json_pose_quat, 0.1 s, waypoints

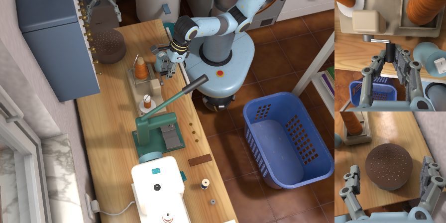R 609 -107 129, 42 69 -59, 87 -50 4, 104. L 525 211 66, 35 2 -94, -32 -94 -14, 11. Camera 972 783 1161, -29 -36 -89, -81 59 2
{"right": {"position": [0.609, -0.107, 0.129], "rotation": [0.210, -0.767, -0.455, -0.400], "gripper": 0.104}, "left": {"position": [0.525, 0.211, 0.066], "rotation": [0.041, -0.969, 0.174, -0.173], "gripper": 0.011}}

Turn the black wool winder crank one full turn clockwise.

{"right": {"position": [0.609, -0.107, 0.128]}, "left": {"position": [0.533, 0.235, 0.028], "rotation": [0.085, -0.964, 0.178, -0.176], "gripper": 0.008}}
